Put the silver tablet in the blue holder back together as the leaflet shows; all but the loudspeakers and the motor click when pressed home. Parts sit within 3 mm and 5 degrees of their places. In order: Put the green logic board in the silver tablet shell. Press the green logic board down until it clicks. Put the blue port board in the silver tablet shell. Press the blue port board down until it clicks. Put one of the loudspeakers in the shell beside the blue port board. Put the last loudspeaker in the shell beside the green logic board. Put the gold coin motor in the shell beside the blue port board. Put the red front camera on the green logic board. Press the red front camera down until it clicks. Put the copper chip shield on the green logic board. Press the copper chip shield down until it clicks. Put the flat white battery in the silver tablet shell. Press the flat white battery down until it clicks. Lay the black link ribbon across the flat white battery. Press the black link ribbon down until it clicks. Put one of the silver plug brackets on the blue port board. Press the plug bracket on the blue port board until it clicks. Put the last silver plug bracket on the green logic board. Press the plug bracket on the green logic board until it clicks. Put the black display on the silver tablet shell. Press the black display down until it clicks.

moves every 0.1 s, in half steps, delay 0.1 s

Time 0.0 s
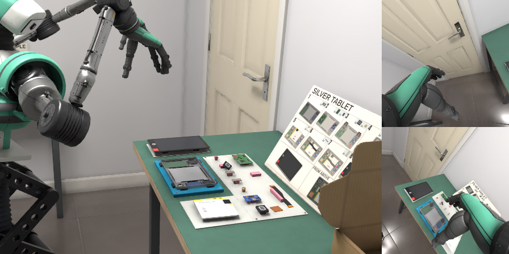C520 R473579586499600500576501565096t515488623i521606624m504606625r487607622l472604602e432596524 L453582709500600501425501434096t515512623i521394624m504394625r487393622l472396602e364569727

hold
Rm500498500
Ri498500500m500481499r500489501l500498501
Ri496500500m500456485r500458494l502476507
Ri495500500m502445462r502437467l506446496
Rm502459456r503449447l507439468
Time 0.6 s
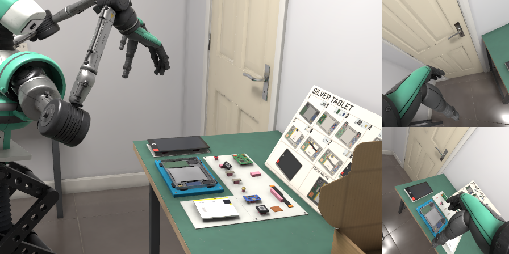C520 R473579586499600500576501565086t515488623i518605624m504572617r487577620l473589608e432596524 L453582709500600501425500434096t515512623i521394624m504394625r487393622l472396602e364569727

Ri498500500m502482469r502477457l505461455
Rl501489465
Rm500499494r500500496l500500486
Ri500499500m500500495r500501495l500501493
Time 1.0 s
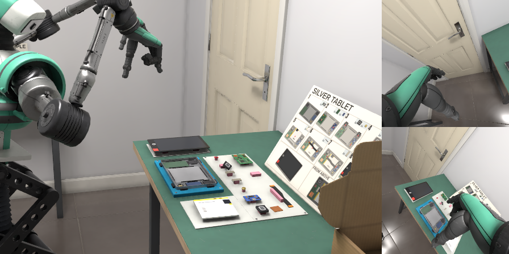C520 R473579586499600500576501565072t515488623i516605624m506543578r490540571l478538564e432596524 L453582709500600501425500434096t515512623i521394624m504394625r487393622l472396602e364569727

Rt500506501i500494501 L488500502
Rt500511501i500489501 L471500508
Rt500512501i500486498 L442498515
Rt500511499i499486492 L416498522
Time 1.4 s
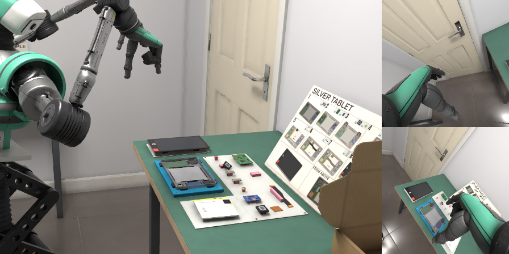C520 R473579586499600500576501565059t515496624i516596625m506543574r490540566l478539559e432596524 L449582710500600501425501434096t515512623i521394624m504394625r487393622l472396602e362569728

Rt500511494i500486485 L397498525
Rt500512485i501490485 L392498528e399498541
Rt500511484i500497492 L392498528
Rt500509493i500497498 L393496526
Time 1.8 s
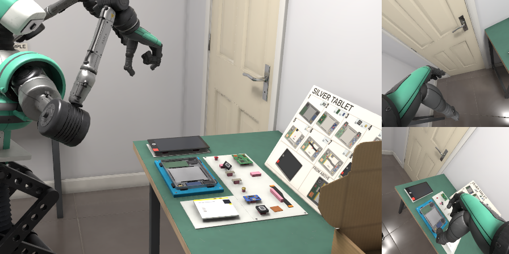C520 R473579586499600500576501565034t516512615i516578609m506543574r490540566l478539559e432596524 L429582715501600501425501434096t515512623i521394624m504394625r487393622l472396602e346571737

Rt500511501i501488496m500500498r500500497l501501498 L391498525
Rt500500499i500499499m501500500r500500499l501500500 L392498528
Rt501506495i501495498m500500499r500500499l501500499 L392500528
Rt500496495i499507501m500500501r500500501l500500501 L394498526
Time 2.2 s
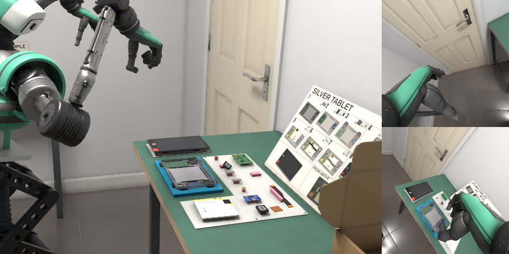C520 R473579586499600500576501565024t516520610i517573607m506543573r490540565l479539558e432596524 L407582721501600501425501434096t515512623i521394624m504394625r487393622l472396602e326574742

Rr500500501l500500501 L409498522
Rt500495500m500500501 L431498517
L459500510
L483498504
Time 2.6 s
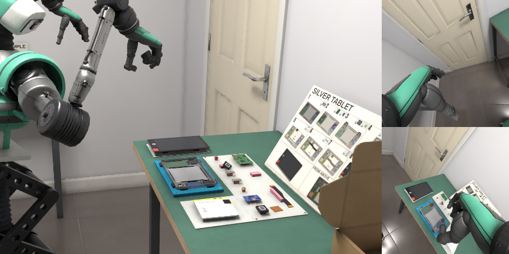C520 R473579586499600500576501565029t516517607i516578607m506543574r490540566l479539559e432596524 L390582725501600501425501434096t515512623i521394624m504394625r487393622l472396602e308578741

hold
hold
hold
L500500500 B501498495
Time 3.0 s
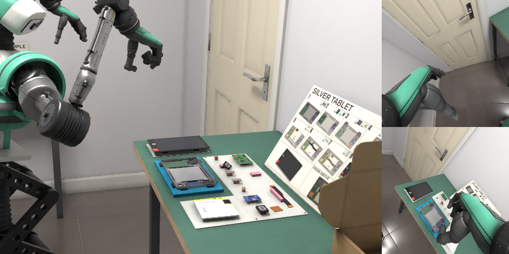C520 R473579586499600500576501565029t516517607i516578607m506543574r490540566l479539559e432596524 L390582725500600500425500434096t515512623i521394624m504394625r487393622l472396602e306579741

B504493483
B508486466
R506502496 B512479451
B515473438
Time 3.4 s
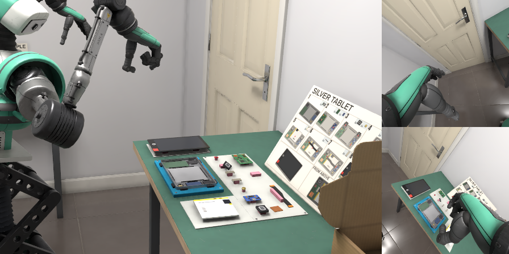C520 R473578578500600499580501560029t516517607i516578607m506543574r490540566l479539559e431596519 L399582721500600500421500439096t515512623i521394624m504394625r487393622l472396602e315579742

B516470430
B516468426
B516469429
B515472435
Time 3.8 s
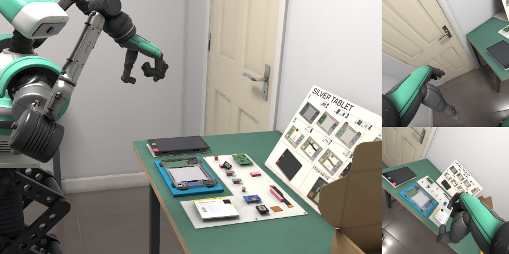C520 R477579548499600500590501543029t516517607i516578607m506543574r490540566l479539559e422596500 L432582703500600500410500456096t515512623i521394624m504394625r487393622l472396602e351579741

B512477445
B509483459
B506490476
hold
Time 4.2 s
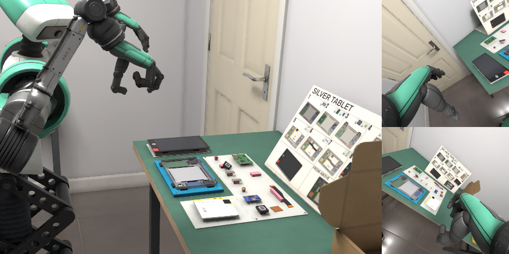C520 R474579526499600500595501530029t516517607i516578607m506543574r490540566l479539559e413596486 L452582686500600501405500469096t515512623i521394624m504394625r487393622l472396602e380579734

hold
hold
hold
hold
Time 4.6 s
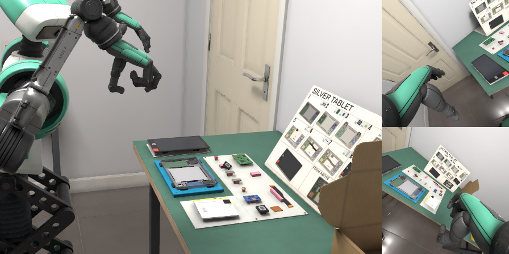C520 R473578526499600500596501529029t516517607i516578607m506543574r490540566l479539559e412596484 L452582686500600500405500470096t515512623i521394624m504394625r487393622l472396602e383579734

hold
hold
R500500500502500501500
R503502497504502501500
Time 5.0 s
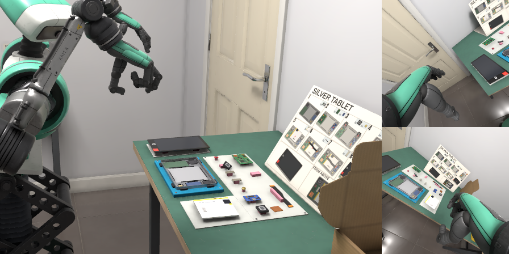C520 R474579525499600500596501529029t516517607i516578607m506543574r490540566l479539559e412596484 L453582685500600500405500470096t515512623i521394624m504394625r487393622l472396602e383579734

R507506492506504500500
R511508489506506500500e499512497
R512510487508506501500e500512500
R514512486510506502500e502516501 Le504502500
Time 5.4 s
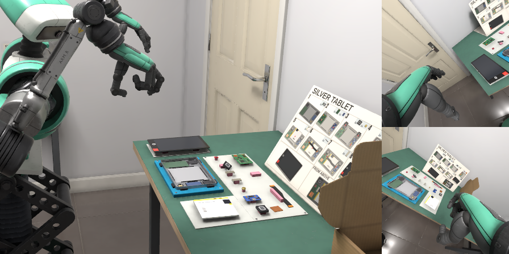C520 R475580524499600504597500526029t516517607i516578607m506543574r490540566l479539559e411597484 L453582685500600500405500470096t515512623i521394624m504394625r487393622l472396602e383579734

R518516483514508503500e499518502 Le502500501
R521518480514510503500e501522503
R521524480516510504500e497522503
R525530480517510505500e499528504
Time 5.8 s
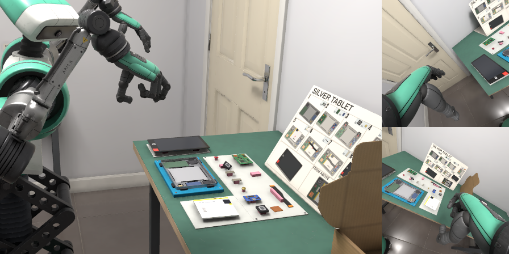C520 R479583521497599513598501521029t516517607i516578607m506543574r490540566l479539559e411601485 L453582686500600500405500470096t515512623i521394624m504394625r487393622l472396602e383579734

R529532482520512504500e502528505
R533536481521512506500e504536506
R535540484521510506500e510534508
R538546487523510507500e509538510
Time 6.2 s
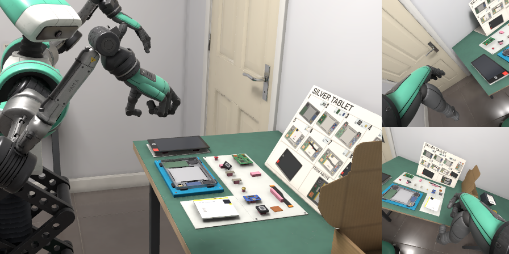C520 R485590518494596528599502513029t516517607i516578607m506543574r490540566l479539559e411607486 L453582686500600500405500470096t515512623i521394624m504394625r487393622l472396602e383580734

R542554493525510508500e510544513
R546556499525510508500e516544515
R549560507524508510500e523542518
R552564516524506510500e526544521
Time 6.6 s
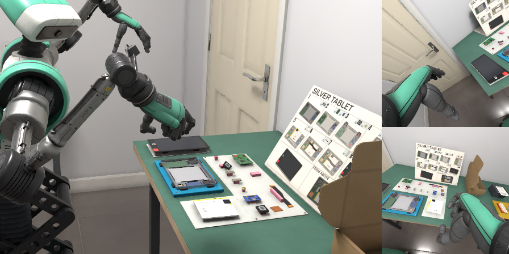C520 R494601517491589544600506507029t516517607i516578607m506543574r490540566l479539559e414615488 L453582685500600500405500470096t515512623i521394624m504394625r487393622l472396602e383579734

R555566529524504510500e529544525
R557566540524504510500e534544527
R559566552522502511500e541542532
R561566563521498513500e546540536
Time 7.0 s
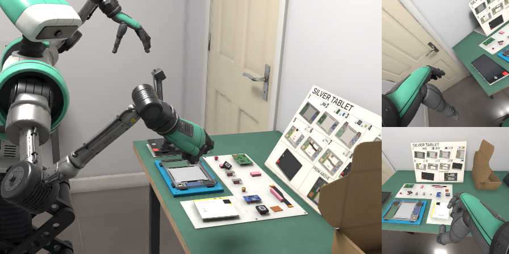C520 R505614524486579559599513506029t516517607i516578607m506543574r490540566l479539559e420624493 L453582685500600501405500470096t515512623i521394624m504394625r487393622l472396602e383579734

R563562579519496512500e549534539
R560560591515494510500e553530541
R557552605511492509500e556526544
R555546615510492508500e559520547
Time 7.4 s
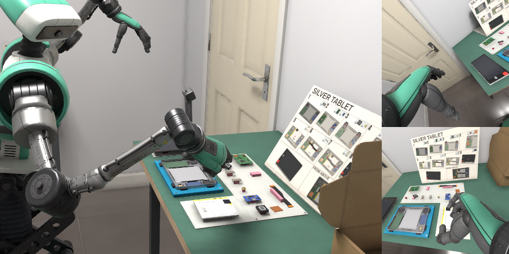C520 R517626541477570567597521512029t516517607i516578607m506543574r490540566l479539559e430630500 L453582685500600501405500470096t515512623i521394624m504394625r487393622l472396602e383579734

R552540622507490509500e560512550
R545534628504488506500e562504551
R539526632499486504500e561498553
R532520634495486502500e561490553
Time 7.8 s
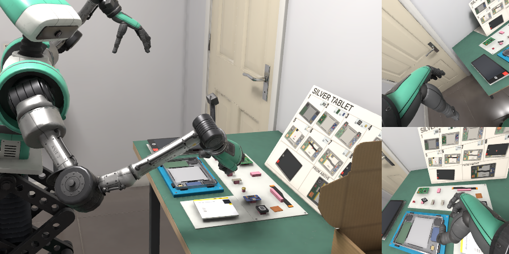C520 R527634566467566567594526521029t516517607i516578607m506543574r490540566l479539559e443633510 L453582685500600501405500470096t515512623i521394624m504394625r487393622l472396602e383579734

R526514633492486499500e559482552
R521512629488488497500e555476550
R515508623485488494500e553470550
R513506613483488493500e550466548
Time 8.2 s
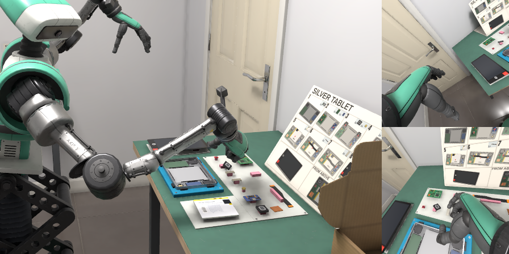C520 R532637592460570559592528529029t516517607i516578607m506543574r490540566l479539559e456629521 L453582686500600501405500470096t515512623i521394624m504394625r487393622l472396602e383579734

R510504603480488490500e546460547
R510504593479490487500e542456545
R510500582478492485500e537452541
R511500569478494485500e534450539
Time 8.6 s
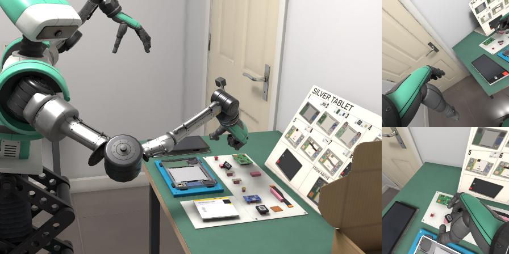C520 R534639612461580545591526533029t516517607i516578607m506543574r490540566l479539559e465621531 L453582686500600501405500470096t515512623i521394624m504394625r487393622l472396602e383579734

R514498557477494482500e531450536
R516496545477496482500e525448534
R520494536476496480500e522448531
R521488528478498480500e517448528
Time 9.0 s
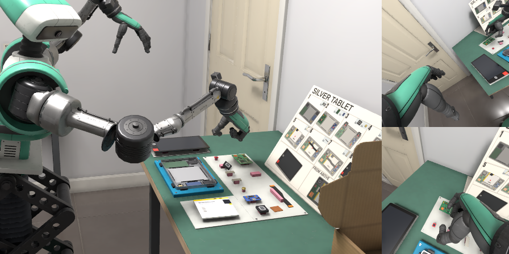C520 R538639622469591529592521533029t516517607i516578607m506543574r490540566l479539559e472611539 L453582686500600500405500470096t515512623i521394624m504394625r487393622l472396602e383579734

R522490520478500480500e512454524
R525484512480500481500e510454523
R526486506481500482500e507458520
R525484502483500482500e505460515
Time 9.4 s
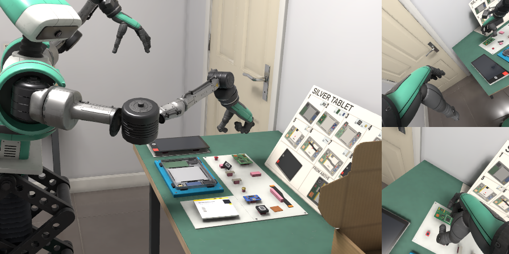C520 R543637625482597515594513531029t516517607i516578607m506543574r490540566l479539559e475601545 L453582686500600500405500470096t515512623i521394624m504394625r487393622l472396602e383579734

R522482498485502483500e505464515
R521482496487502484500e504470512
R519482497488502487500e500472511
R515486495489500489500e501478509
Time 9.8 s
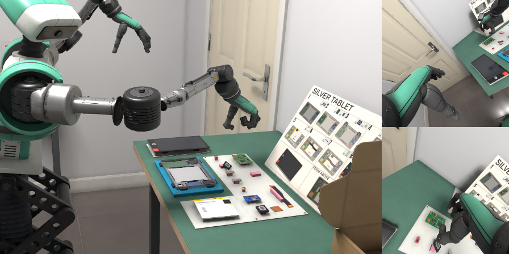C520 R548634625492600506595506529029t516517607i516578607m506543574r490540566l479539559e476594548 L453582686500600500405500470096t515512623i521394624m504394625r487393622l472396602e383579734

R513488494493500491500e500482504
R510492496494500493500
R507494499
hold
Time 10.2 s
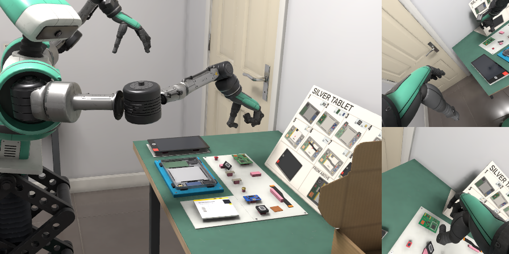C520 R551632624499600499596501529029t516517607i516578607m506543574r490540566l479539559e476590549 L453582686500600500405500470096t515512623i521394624m504394625r487393622l472396602e383579734

R500498500
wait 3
R498500499
R498504499
R499514497
R499532497501502498500
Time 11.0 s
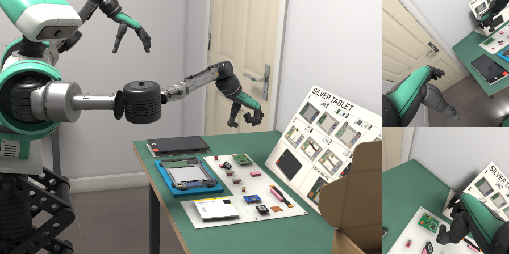C520 R551632624499600499596501529029t516517607i516578607m506543574r490540566l479539559e476590550 L453582686500600500405500470096t515512623i521394624m504394625r487393622l472396602e383579734

R500556496
R500574494
R500580494e500528496
R501572496
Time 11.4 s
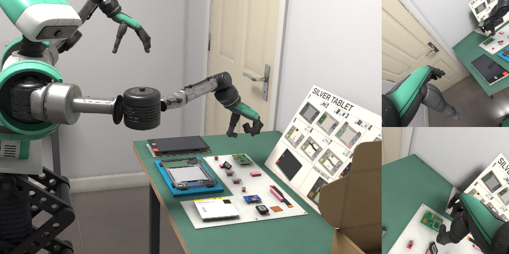C520 R551642623500600500596501528029t516517607i516578607m506543574r490540566l479539559e476594548 L453582686500600500405500470096t515512623i521394624m504394625r487393622l472396602e383579734

R500552500
R497532501
R498514499
hold
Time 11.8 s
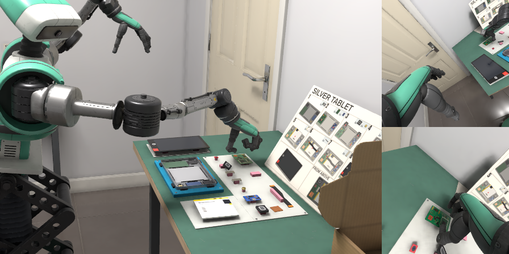C520 R551653623500600500596501528029t516517607i516578607m506543574r490540566l479539559e475598548 L453582686500600500405500470096t515512623i521394624m504394625r487393622l472396602e383579734

hold
R500498500
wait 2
R499498502
hold
R500498500
